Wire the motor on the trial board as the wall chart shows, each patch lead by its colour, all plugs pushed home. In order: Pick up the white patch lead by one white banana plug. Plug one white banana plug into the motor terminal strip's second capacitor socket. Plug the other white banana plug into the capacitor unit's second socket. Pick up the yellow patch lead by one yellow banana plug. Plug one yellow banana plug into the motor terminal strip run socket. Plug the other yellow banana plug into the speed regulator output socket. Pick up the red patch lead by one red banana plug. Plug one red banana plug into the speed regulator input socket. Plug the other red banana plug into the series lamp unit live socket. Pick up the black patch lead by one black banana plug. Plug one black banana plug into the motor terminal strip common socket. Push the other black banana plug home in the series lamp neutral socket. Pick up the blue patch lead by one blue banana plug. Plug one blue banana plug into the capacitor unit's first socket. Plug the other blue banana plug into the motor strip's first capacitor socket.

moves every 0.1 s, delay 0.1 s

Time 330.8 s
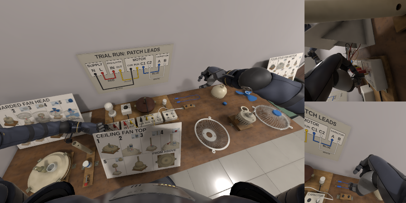C550 R560587351474592530501469595014t515526625i515568626m507543574r490540566l479540559e632560258 L420658326550558564419507558001t516465624i516442625m507455563r490457556l478458551e365568263 E500550

L500501501493501505500
L500503501
L500504501
L500504499
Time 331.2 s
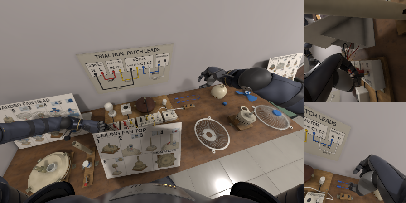C550 R560588351474592530501469595014t515526625i515568626m507543574r490540566l479540559e632560258 L420659326547567558419507558001t516465624i516442625m507455563r490457556l478458551e365567265 E500550

L500504499
hold
hold
hold
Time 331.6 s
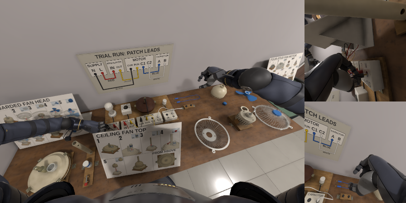C550 R560587351474592530501469595014t515526625i515568626m507543574r490540566l479540559e632560258 L420660326547567558419507558001t516464624i516442625m507455563r490457556l478458551e365568266 E500550

L499498500
L499496500
L500495500
L500495500
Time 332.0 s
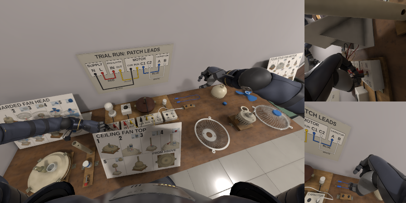C550 R560588351474592530501469595014t515526625i515568626m507543574r490540566l479540559e632560258 L420659326547567558419507558001t516465624i516442625m507455563r490457556l478458551e365567265 E500550

L500496500
hold
hold
hold
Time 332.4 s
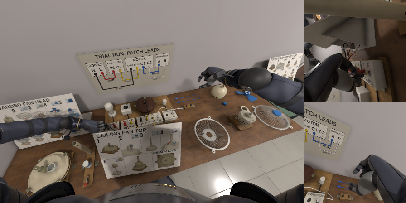C550 R560587351474592530501469595014t515526625i515568626m507543574r490540566l479540559e632560258 L420657326547567558419507558001t516465624i516443625m507455563r490457556l478458551e365566265 E500550

L500501499503500498500
L500503498507499496500
L500504498508499495500
L500504499506500495500
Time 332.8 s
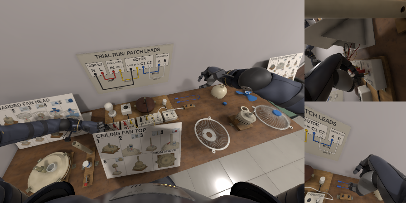C550 R560587351474592530501469595014t515526625i515568626m507543574r490540566l479540559e632560258 L420658326549561563418506557001t516465624i516443625m507455563r490457556l478458551e364567263 E500550

L500505499504500497500
L500505500
L501504500
L500503499
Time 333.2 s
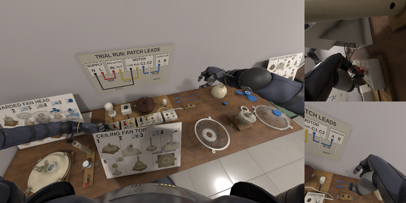C550 R560587351474592530501469595014t515526625i515568626m507543574r490540566l479540559e632560258 L420660326551556566419506558001t516465624i516443625m507455563r490457556l478458551e365570263 E500550

L500503499
hold
hold
hold
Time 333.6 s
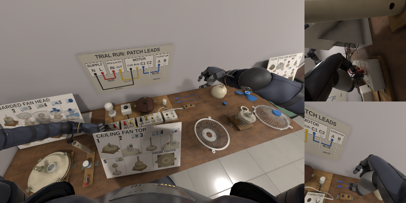C550 R560587351474592530501469595014t515526625i515568626m507543574r490540566l479540559e632560258 L420660326551556566419506558001t515464624i516442625m507455563r490457556l478458551e365571264 E500550

L499502500t504481492i503520491
L498505501t506469485i506531483m500500501l500500501
L497508501t507464481i508536479
L497509502499500500500t507464481
L497509502i508537478l501500499
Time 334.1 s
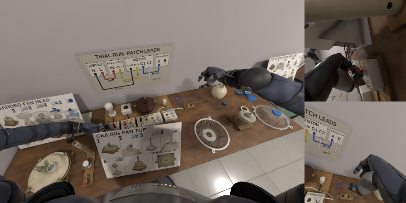C550 R560587351474592530501469595014t515526625i515568626m507543574r490540566l479540559e632560258 L420661326551555566419507558000t514463623i516443625m507455563r490457556l478458552e365571264 E500550

L497508503499500500500m500500499
L498508504499499500500
L498507503499499500500
L497506501499500500500
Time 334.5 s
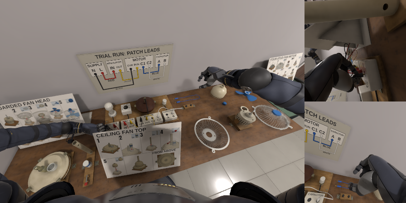C550 R560587351474592530501469595014t515526625i515568626m507543574r490540566l479540559e632560259 L420662327552555565419508558000t514463623i516442625m507455563r490457556l478458551e366573266 E500550

L497506501
L496507500498499500500
L496507502498499500500
L496507504
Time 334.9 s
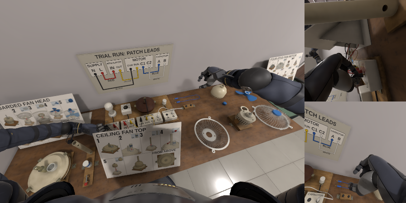C550 R560588351474592530501469595014t515526625i515568626m507543574r490540566l479540559e631560259 L419662326553555565419510558000t514462623i516442625m507455563r490457556l479458551e366573265 E500550

L497506505499500500500
L498507506
L500507505498499500500t508468483
L501507504t506467482
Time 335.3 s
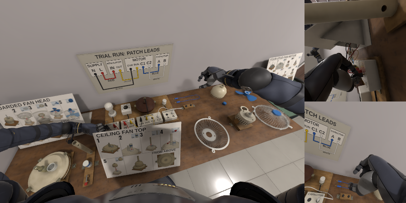C550 R560587351474592530501469595014t515526625i515568626m507543574r490540566l479540559e631560259 L419662327554555564419512558000t514461623i516441626m507455563r490457556l479458551e366574267 E500550

L502507502499500500500
L502507501499500500500
L501507500
L500507499
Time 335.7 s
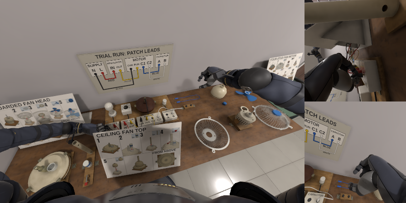C550 R560587351474592530501469595014t515526625i515568626m507543574r490540566l479540559e632560259 L420662326555555563419514557000t513461623i516441626m507455563r490457556l479458551e367574267 E500550

L498507500
L497507501
L498507503
L499507504
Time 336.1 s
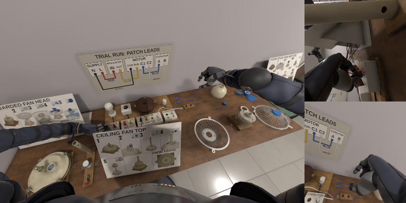C550 R560587351474592530501469595014t515526625i515568626m507543574r490540566l479540559e631560259 L419662326555555563419514557000t512461622i516441626m507455563r490457556l479458551e366574266 E500550

hold
hold
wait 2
L498507502
L497507501
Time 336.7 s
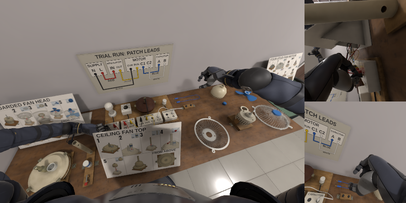C550 R560587351474592530501469595014t515526625i515568626m507543574r490540566l479540559e631560259 L419662326555555563419514558000t512461622i516441626m507455563r490457556l479458551e367575267 E500550

L496507503t509467482
L496507505
L497507506
L498507506499499501500
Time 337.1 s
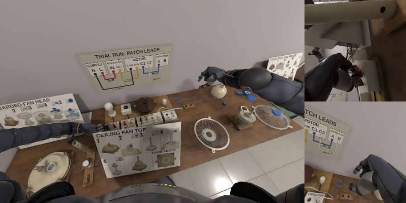C550 R560587351474592530501469595014t515526625i515568626m507543574r490540566l479540559e631560259 L419663326555555563420515558000t513460622i516441626m507455563r490457556l479458551e367575267 E500550

L500507506t507468482
L502507505
L502507504
L502507502
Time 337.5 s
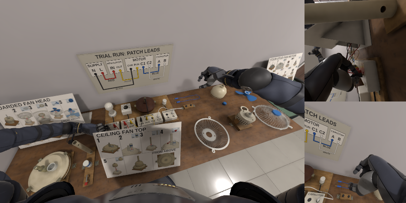C550 R560587351474592530501469595014t515526625i515568626m507543574r490540566l479540559e632560259 L419663327555555563419515557000t512460622i516440626m507455563r490457556l479458551e367575267 E500550

L502507501499500501500
L500507501
L499507501499500500500
L498507502
